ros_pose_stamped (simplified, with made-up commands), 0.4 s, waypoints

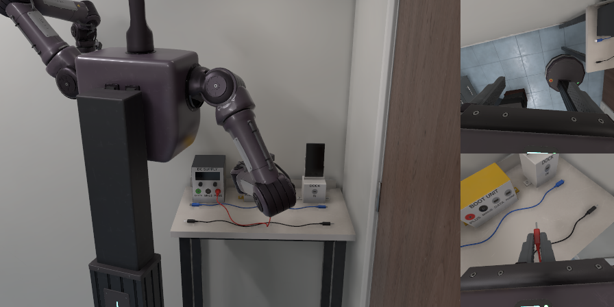R 428 -262 100, 64 -20 -74, -29 -96 1, 10. L 374 414 452, 0 0 -100, 0 -100 0, 110. Base. Camera -1119 -699 874, 87 34 -35, 35 -94 -1
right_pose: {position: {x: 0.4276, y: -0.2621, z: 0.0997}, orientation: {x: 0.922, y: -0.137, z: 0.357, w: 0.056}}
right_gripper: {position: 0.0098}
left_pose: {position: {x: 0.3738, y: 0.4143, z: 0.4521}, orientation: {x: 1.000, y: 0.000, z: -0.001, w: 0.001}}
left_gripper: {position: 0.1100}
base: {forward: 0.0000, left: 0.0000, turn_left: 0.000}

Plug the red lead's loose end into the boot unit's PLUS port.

right_pose: {position: {x: 0.4152, y: -0.1921, z: 0.0943}, orientation: {x: 0.932, y: 0.003, z: 0.363, w: 0.001}}
right_gripper: {position: 0.0000}
left_pose: {position: {x: 0.3739, y: 0.4141, z: 0.4522}, orientation: {x: 1.000, y: 0.000, z: -0.001, w: 0.001}}
base: {forward: -0.0002, left: 0.0000, turn_left: 0.000}
